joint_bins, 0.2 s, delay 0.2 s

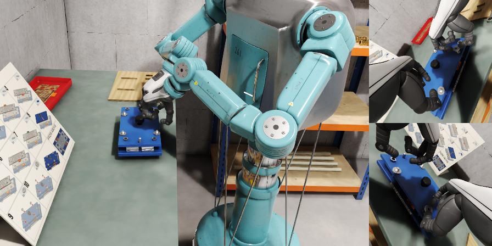R joints 42 34 -64 133 12 -102 71, 394 -113 70, 0 0 -100, 100 -2 0, 7, tips 17 31 107, 18 61 109, 6 44 67. L joints 54 25 -62 114 41 -75 23, 436 6 94, 0 0 -100, -65 76 0, 13, tips 17 -27 107, 17 -67 108, 6 -44 74. Torso joints 315. Base. Camera 799 901 635, -40 -78 -49, -90 43 5

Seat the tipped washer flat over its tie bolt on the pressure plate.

127 128 127 127 127 130 128 11 128 128 128 128 128 128 128 128 128 128 128 128 128 128 128 128 33 128 128 128 128 128 128 128 128 128 128 128 128 128
